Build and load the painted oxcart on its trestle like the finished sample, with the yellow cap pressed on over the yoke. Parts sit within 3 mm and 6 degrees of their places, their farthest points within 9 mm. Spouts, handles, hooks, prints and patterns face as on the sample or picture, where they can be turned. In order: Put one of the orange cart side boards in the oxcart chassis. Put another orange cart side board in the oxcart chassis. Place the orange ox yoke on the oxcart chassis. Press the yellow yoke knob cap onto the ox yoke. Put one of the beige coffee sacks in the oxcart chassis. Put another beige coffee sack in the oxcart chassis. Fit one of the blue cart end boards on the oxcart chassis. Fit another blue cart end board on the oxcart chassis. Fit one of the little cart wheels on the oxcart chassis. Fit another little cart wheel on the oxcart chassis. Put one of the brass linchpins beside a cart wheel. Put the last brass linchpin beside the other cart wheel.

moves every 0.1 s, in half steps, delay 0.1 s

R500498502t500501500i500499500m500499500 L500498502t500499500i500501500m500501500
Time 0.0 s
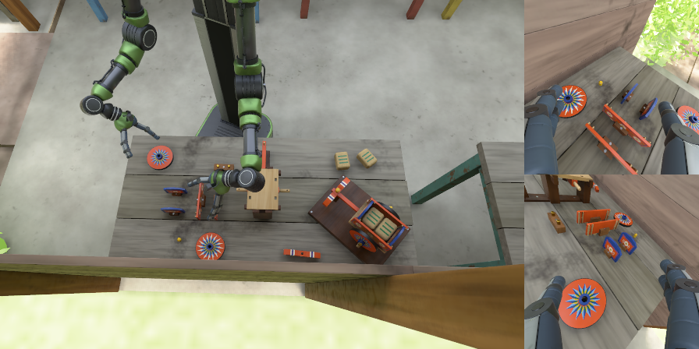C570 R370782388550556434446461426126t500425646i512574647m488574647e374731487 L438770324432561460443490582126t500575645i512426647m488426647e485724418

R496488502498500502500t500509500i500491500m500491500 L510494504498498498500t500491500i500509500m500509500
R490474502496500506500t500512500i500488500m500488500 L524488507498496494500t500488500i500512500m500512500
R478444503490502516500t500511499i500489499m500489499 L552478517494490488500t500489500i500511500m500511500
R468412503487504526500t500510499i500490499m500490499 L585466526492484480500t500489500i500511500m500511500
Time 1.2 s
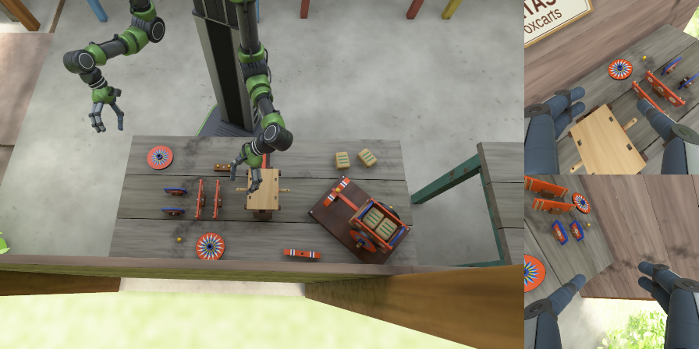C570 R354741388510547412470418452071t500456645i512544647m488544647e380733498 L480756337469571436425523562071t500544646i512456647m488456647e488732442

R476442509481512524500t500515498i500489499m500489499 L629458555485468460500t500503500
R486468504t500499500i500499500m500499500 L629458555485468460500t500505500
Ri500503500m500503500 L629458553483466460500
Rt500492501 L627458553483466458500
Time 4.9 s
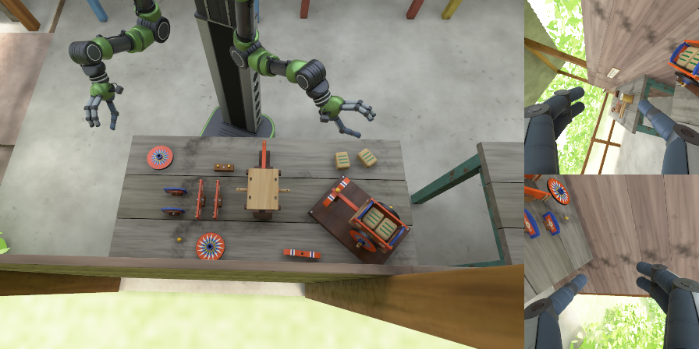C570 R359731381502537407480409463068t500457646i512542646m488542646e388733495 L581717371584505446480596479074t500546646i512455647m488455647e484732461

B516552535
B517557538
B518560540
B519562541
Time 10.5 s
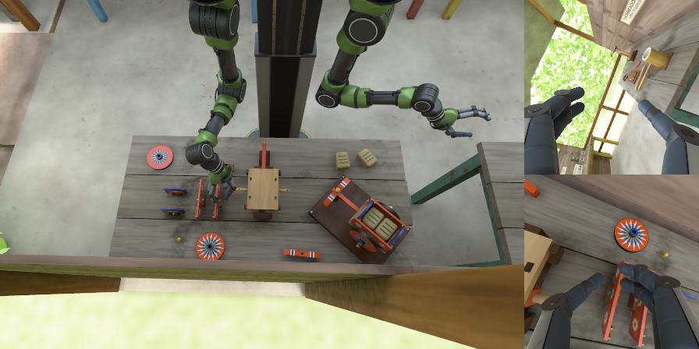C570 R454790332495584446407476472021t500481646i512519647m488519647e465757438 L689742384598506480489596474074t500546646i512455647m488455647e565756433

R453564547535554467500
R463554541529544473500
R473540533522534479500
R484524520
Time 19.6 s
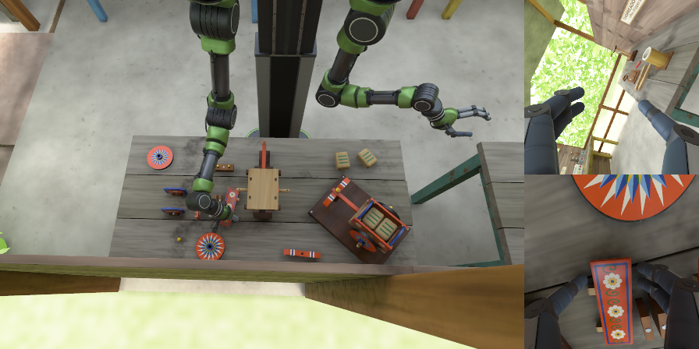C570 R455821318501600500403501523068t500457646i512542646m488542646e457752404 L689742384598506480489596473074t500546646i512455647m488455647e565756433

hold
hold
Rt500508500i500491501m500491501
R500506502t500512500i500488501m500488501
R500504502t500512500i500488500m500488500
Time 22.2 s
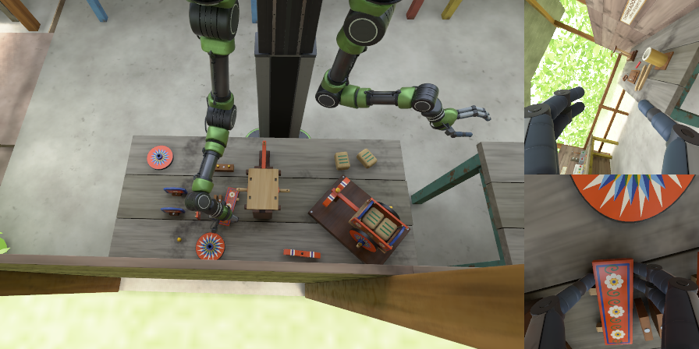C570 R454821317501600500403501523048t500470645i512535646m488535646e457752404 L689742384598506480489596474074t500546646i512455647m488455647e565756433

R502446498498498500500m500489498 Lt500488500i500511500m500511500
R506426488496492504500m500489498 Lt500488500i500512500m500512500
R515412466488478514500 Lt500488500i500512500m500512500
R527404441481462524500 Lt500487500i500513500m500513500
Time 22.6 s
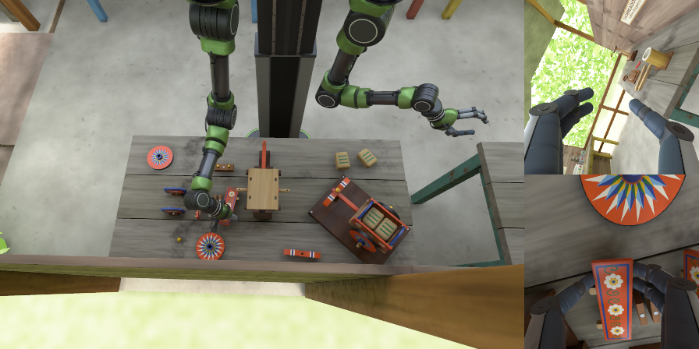C570 R455813316501600498402501520047t500470645i512534646m488534647e457753405 L689741384598506480489596473045t500531646i512469647m488469647e565756433

R542404427475448531500 Lt500497499i500503499m500503499
R554408425473442535500 Lt500493498i500506498m500506498
R562414432471438535500 Lt500498499i500502499m500502499
R571422446471438535500 L498500500500502500500t500493499i500506499m500506499
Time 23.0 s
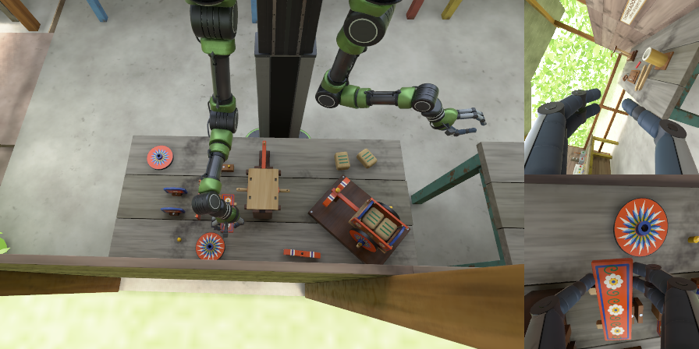C570 R461798304486598483401485494047t500470645i512534646m488534647e459751399 L689742384598506480489596474026t500521645i512478646m488478646e565756433

R575430462471436535500 L494498494504508498500t500491497i500508498m500508498
R577438474473436535500 L488496482510518498500t500489496i500509498m500509498
R580446486473434533500 L475494459518534496500t500502501i500498501m500498501
R584452496475434533500 L465494439526550493500t500507503i500496502m500496502
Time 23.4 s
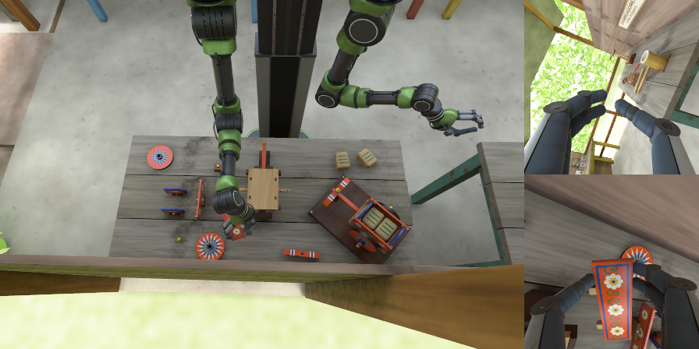C570 R473787297478589461414463465047t500470645i512534646m488534647e465750397 L688741382597506475488597477009t500512642i512486644m488486644e564756433

R586458506475434533500 L454496423530562489500
R588460514475434533500 L448496419532568487500
R589464522477434533500 L442500417532572487500
R589470530477434533500 L436502420532574485500
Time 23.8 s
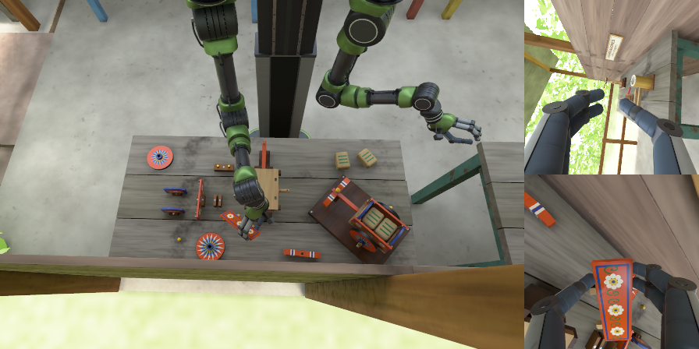C570 R487780297481579441440443444047t500470645i512534646m488534647e469751400 L681741369584508446489599497021t500519645i512482646m488482646e565756433

R587474538479434533500 L430506420530574483500
R585478544479434535500 L424510422530576481500
R585480550479434535500 L418512426528576479500
R583482554479434535500 L414512430526576479500
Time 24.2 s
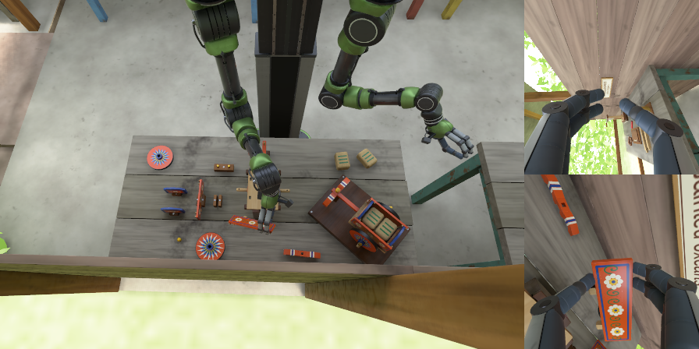C570 R501776303492568427474428436047t500470645i512534646m488534647e472753407 L669742355556513419501599517021t500519645i512482646m488482646e568757432

R581484556479432535500 L410514436522576479500
R577488560481432534500 L407516442519576478500
R576492564481434536500 L401516448517576478500
R574494566481434536500 L395518453517576476500
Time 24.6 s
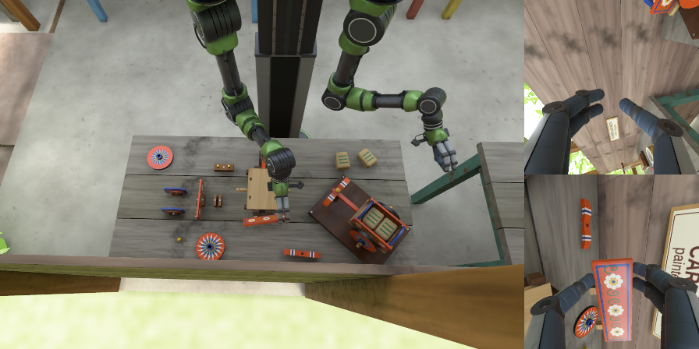C570 R515773311509559420513419442047t500470645i512534646m488534647e472755416 L654745344521520404522595524021t500519645i512482646m488482646e571757431

R574498570481434538500 L389518461515578476500
R570500570481434538500 L385518467513578476500
R568502572481436540500 L381518477509578476500
R564504572481436540500 L378518485507578474500
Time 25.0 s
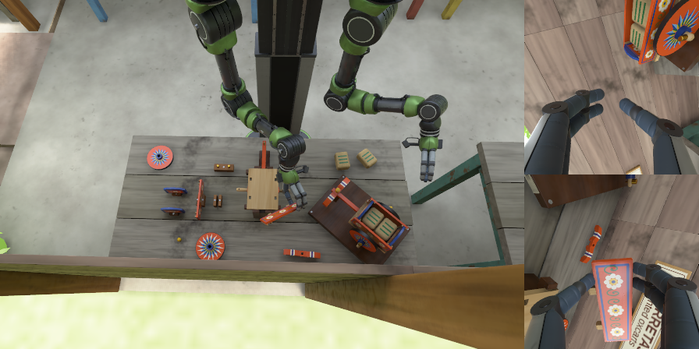C570 R527773322526554420548421462047t500470645i512534646m488534647e470756423 L636749337483528405543588518021t500519645i512482646m488482646e574757429

R560508571481436540500 L374516493505578474500
R556512569481438542500 L370516499505578474500
R552514569481438542500 L366514507503578474500
R550516567481440544500 L362514513499576476500
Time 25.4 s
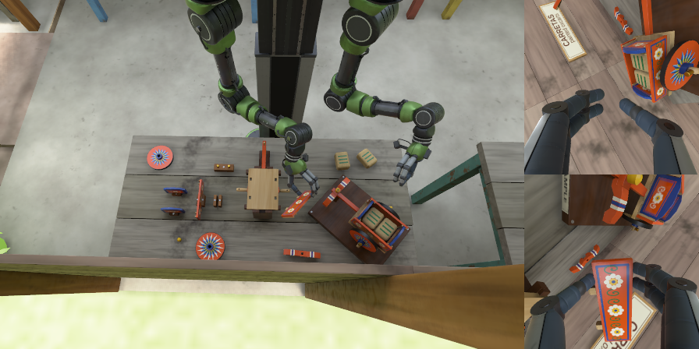C570 R538775333541554426574433492047t500470645i512534646m488534647e467757428 L615752336450536421560580499021t500519645i512482646m488482646e574757429

R546520565479440545500 L360512519497576476500
R539522559481444542500 L360512521495578476500
R531520549483454536500 L360512521493578476500
R523514535487468526500 L362516519493578476500
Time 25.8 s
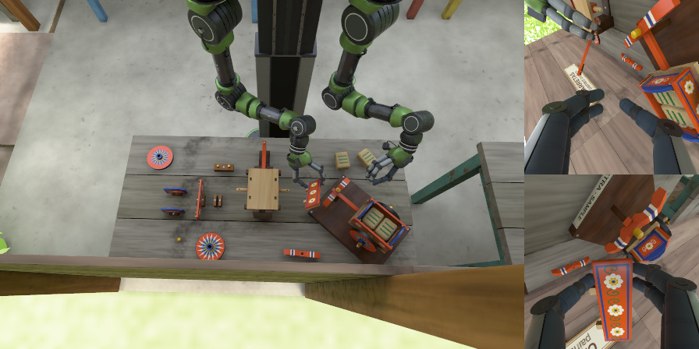C570 R545778343550558435585453524047t500470645i512534646m488534647e464757432 L592754338427544448564571471021t500519645i512482646m488482646e572757431

R513510522492480516500 L368520509491574478500
L378522499492568480500
L402524492492548486500
L428524492494530492500
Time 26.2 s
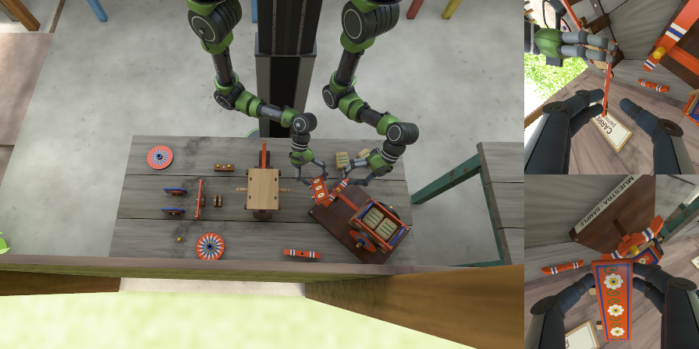C570 R548780347552560439586463536047t500470645i512534646m488534647e463757432 L571758340418552478555562444021t500519645i512482646m488482646e572757431

L456518497
hold
hold
hold
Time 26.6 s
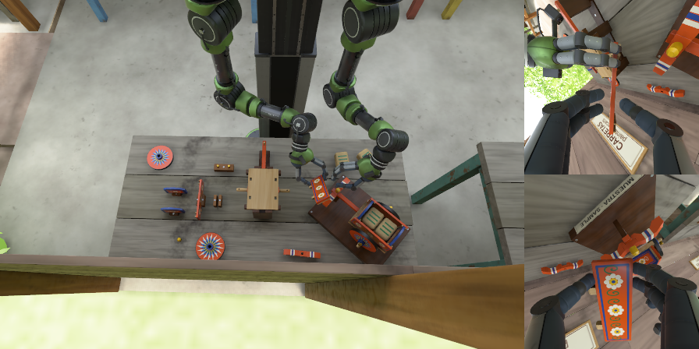C570 R548780347552560439586463536047t500470645i512534646m488534647e463757433 L564761339417554484551560438021t500519645i512482646m488482646e573757432

hold
L500498500
hold
L494502500
L486508498502498500500
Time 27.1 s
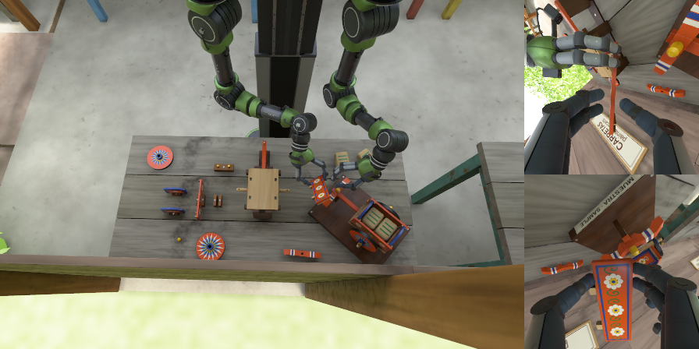C570 R548780346552560439586463536047t500470645i512534646m488534647e463757433 L564761339417554484551560438021t500519645i512482646m488482646e573757432

L474516493504498500500
L466520489506496500500
L460524489506496500500
L460524491
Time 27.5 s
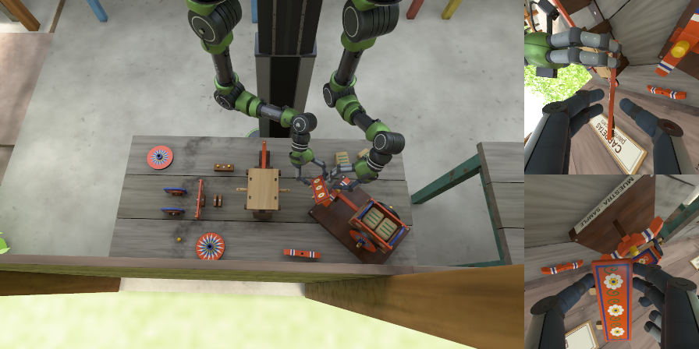C570 R548780347552560439586463536047t500470645i512534646m488534647e463757433 L561763338417554484551561440021t500519645i512482646m488482646e573757432

L464522493
L470518497
L478512499
hold
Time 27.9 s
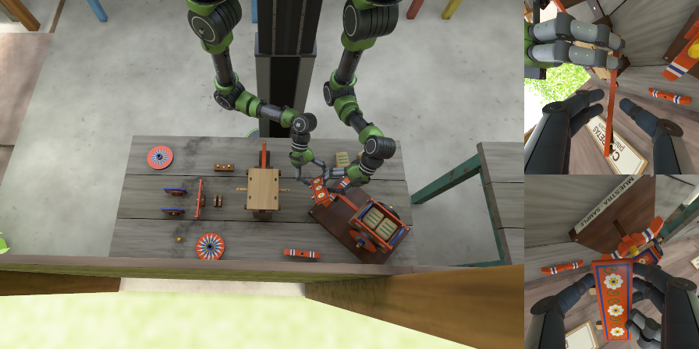C570 R548780347552560439586463536047t500470645i512534646m488534647e463757433 L555767336418554484552562442021t500519645i512482646m488482646e573757433

hold
hold
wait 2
L496500502t500496500i500504500m500504500
L494502502
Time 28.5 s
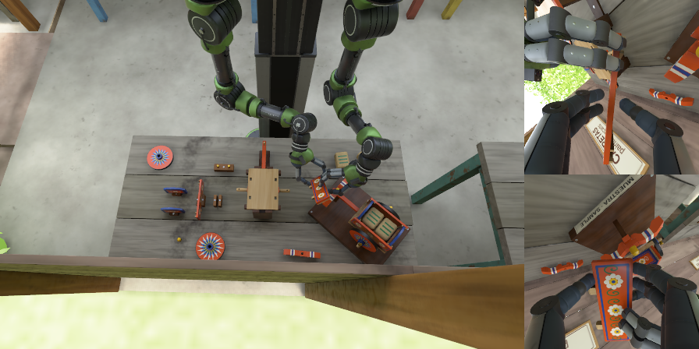C570 R548780347552560439586463536047t500470645i512534646m488534647e463757433 L554768336418554484552562442021t500519645i512482646m488482646e573757434

L494502502t500496500i500504500m500504500
Lt500496500i500504500m500504500
Lt500496500i500504500m500504500
Lt500496500i500504500m500504500
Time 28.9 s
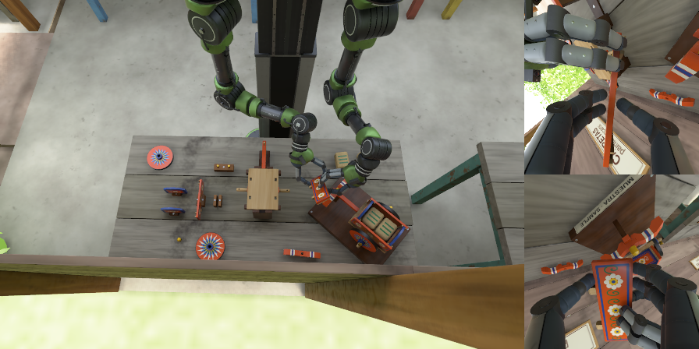C570 R548780347552560439586463536047t500470645i512534646m488534647e463757433 L553768336418554484552562442012t500515645i512486646m488486646e572757434

Lt500496500i500504500m500504500
Lt500498500i500505500m500505500
Lt500497499i500503499m500503499
Lt500488494i500509496m500509496
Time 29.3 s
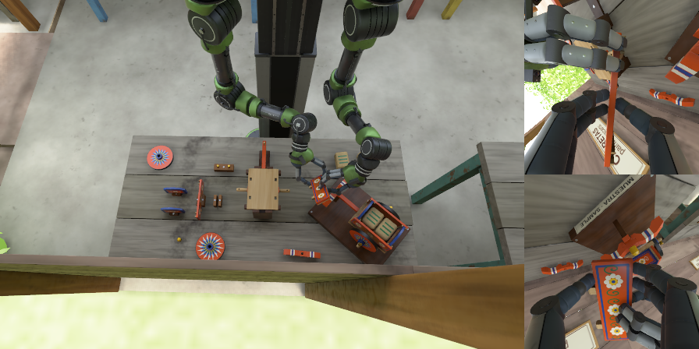C570 R548780347552560439586463536047t500470645i512534646m488534647e463757433 L553768336418554484552562442005t500512646i512490647m488490647e572757434

Lt500479488i500515492m500515492
Lt500478487i500517491m500517491
Lt500478488i500517492
Lt500479489m500517492
hold
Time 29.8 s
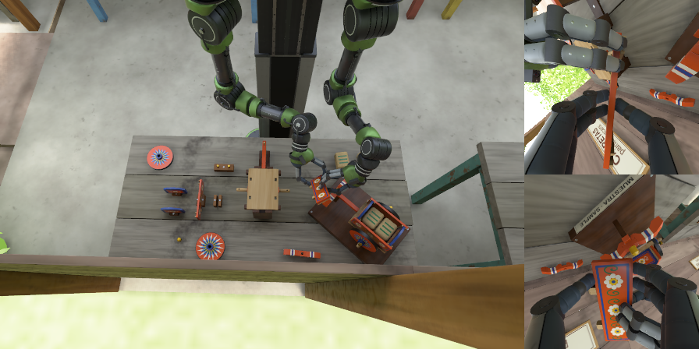C570 R548780347552560439585463536047t500470645i512534646m488534647e463757433 L553768336417554484552562442002t500510644i512491646m488491646e572757434

hold
Rt500506499i500495500m500494499
Rt500499500i500499500m500499500
Rt500499500i500501500m500502500
Rt500498500i500503500m500503500
Rt500497500i500504500m500504500
Rt500490500i500508500m500507500
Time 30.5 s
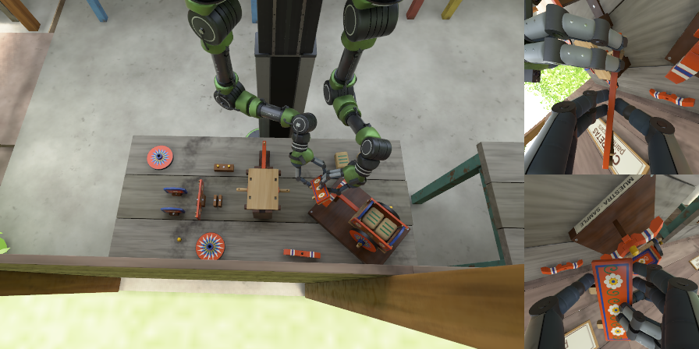C570 R548780347552560439585463536051t500468645i512536646m488536647e463757433 L553768336417554484552562442002t500510644i512491646m488491646e572757434

Rt500491500i500506500m500505500
Ri500502500m500502500
hold
hold
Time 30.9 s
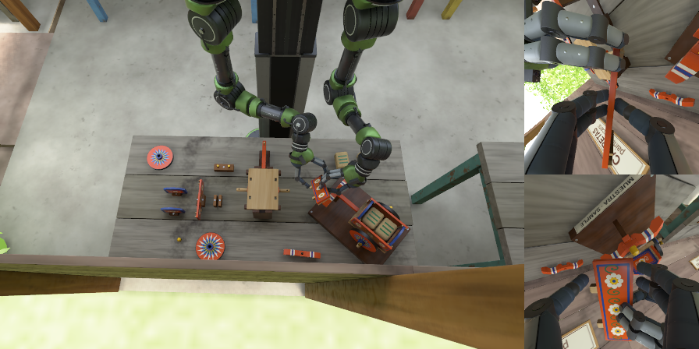C570 R548780347552560439586463536066t500458645i512542647m488541647e463757433 L553768336418554484552562442002t500510644i512490646m488491646e572757434

R496496506
R490488512
R483480522
R473470533
R471466537
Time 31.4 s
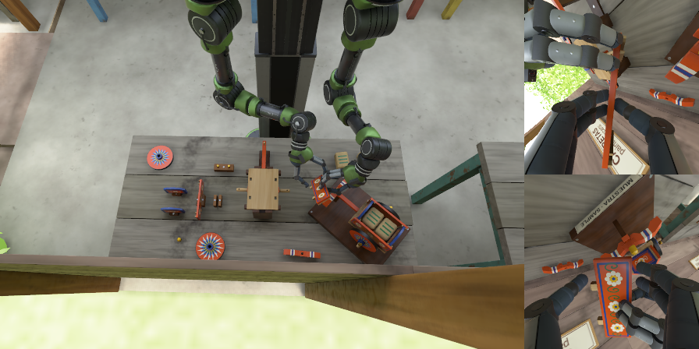C570 R547778348552560439585463536066t500458645i512541647m488541647e461757433 L553768336418554484552562442002t500510644i512490646m488491646e572757434

R473468533
R479476525
hold
R494494508
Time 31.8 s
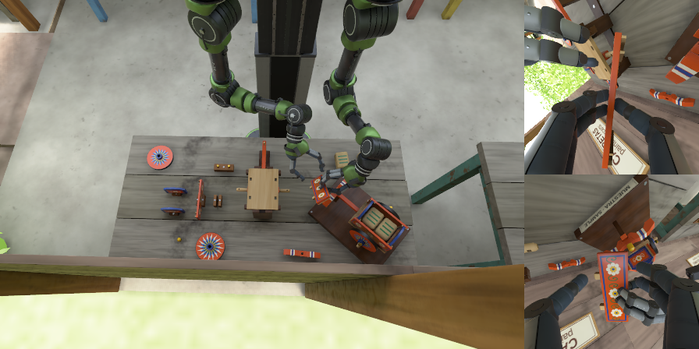C570 R542774353552560439585463536066t500458645i512541647m488541647e457757436 L553768336418554484552562442002t500510644i512490646m488491646e572757434

hold
hold
R482498506500504498500 Li500518491
R462496509500508498500 L498498502
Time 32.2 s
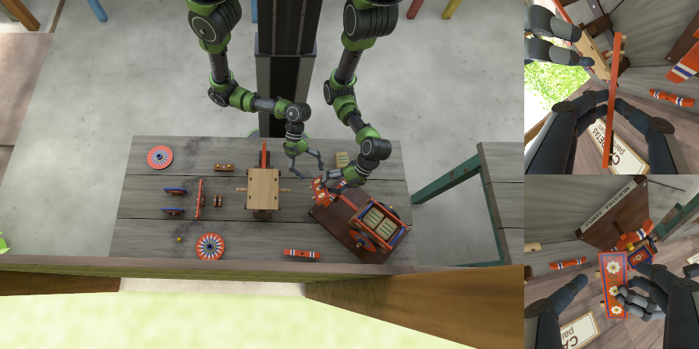C570 R542773353552560439586463536066t500458645i512541647m488541647e456757436 L553768336418554484552562442002t500510644i512490646m488491646e572757434

R426492510502516494500 L494498504504494506500
R394490507502520492500 L490498504508486512500
R370488495504524490500 L484498506515472524500
R360488483502526488500 L478498507521458534500
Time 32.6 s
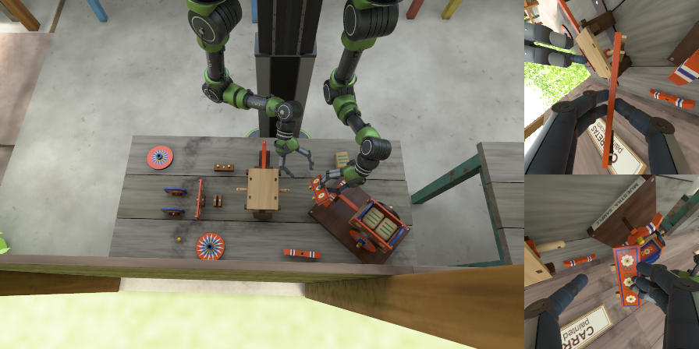C570 R530772354549559435587459528066t500458645i512541647m488541647e450756440 L552768336416552482552566446002t500510644i512491646m488491646e572757435

R357490469502528488500 L476496507525448539500
R359490459502530488500 L474496509529442543500
R361488453502530490500 L474494509531440543500
R361488449500528490500 L472494509533440545500
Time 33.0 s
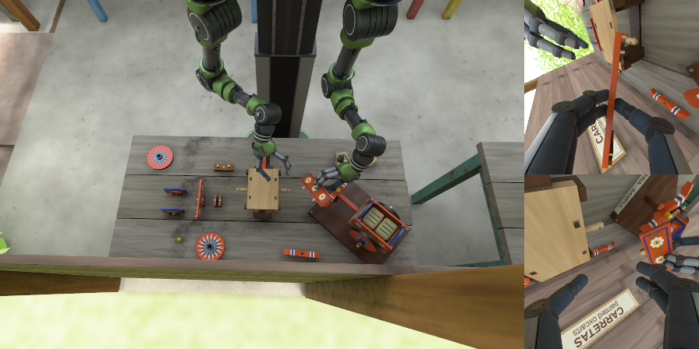C570 R507770349542557429587453515066t500458645i512541647m488541647e444753452 L548767336414537464548583470002t500510644i512491646m488491646e571756442

R361486447498528490500 L472492509535440543500
R361486447498528488500 L470492509535440543500t500480490
R361482447498530488500 L470490511537440543500
R361480449498530488500 L470488511537440541500
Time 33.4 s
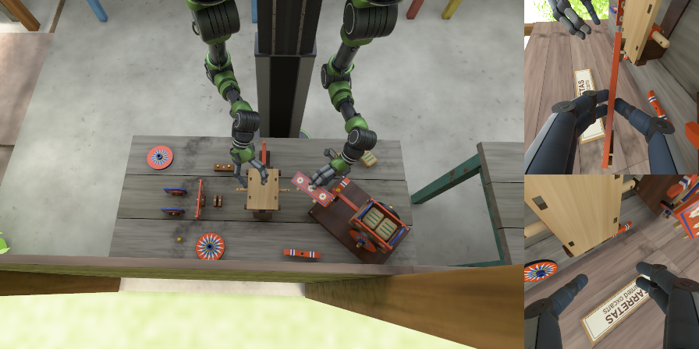C570 R485768340535554424585447502066t500458645i512541647m488541647e452752461 L544766337423526442531595501002t500510644i512491646m488491646e570754451

R361478453496532488500 L470488511539442541500
R359476457496532488500 L468488511539442541500
R357476463496532488500 L468486511541442539500
R355474468494532488500 L466486513543440539500
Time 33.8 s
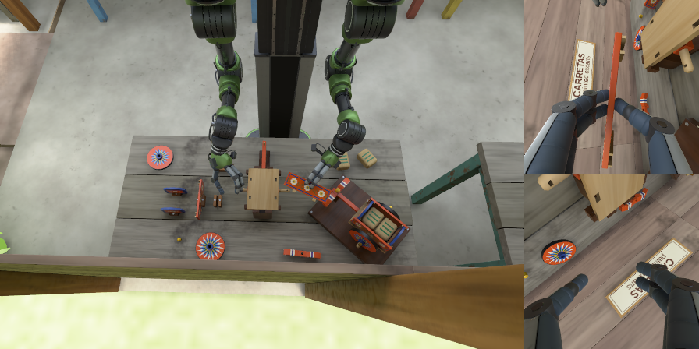C570 R462765332526551418580441489066t500458645i512541647m488541647e463753458 L539764338439524424504596528002t500510644i512491646m488491646e574752459

R355472476494532490500 L466484513543440537500
R356468484492534490500 L466486513545442537500
R356466491492536488500 L464486511545442535500
R356464497492536488500 L464488511547442535500
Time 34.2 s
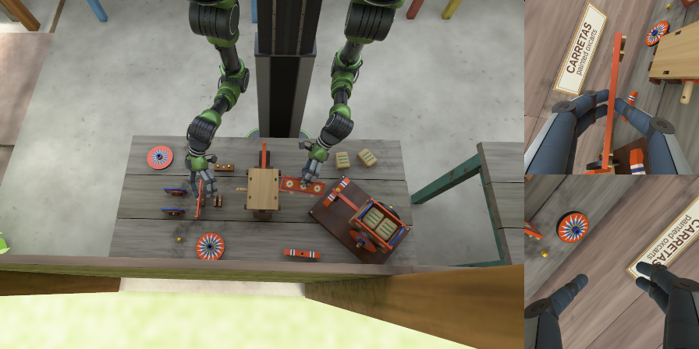C570 R439760327514546412573436478066t500458645i512541647m488541647e468755450 L534762339460533415473585546002t500510644i512491646m488491646e580751460

R356464507490536488500 L462488511547442533500
R358462515488538488500 L462490511547442533500
R359462527488540490500 L462492511549442531500
R363462535486540490500 L460496511551442531500
